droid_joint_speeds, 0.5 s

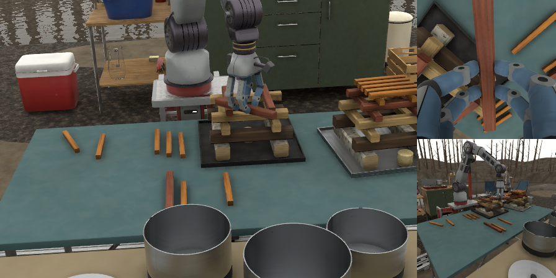R joints -17 22 105 0 53 59, 799 150 192, 0 0 -100, 74 -67 0, 15, tips 18 -15 146, 18 16 146, -18 17 146, -18 -14 146. Torso joints 357. Base. Camera 2272 8 820, -90 2 -44, 5 100 -4

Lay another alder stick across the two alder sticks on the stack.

[-0.18, -0.39, 0.50, 0.01, -0.11, -0.53, 1.00, 0.000, 0.000, 0.000, 0.000, 0.000, 0.000, 0.000, 0.000, 0.000, 0.000, 0.000, 0.000, 0.000, 0.000, 0.000, 0.000]
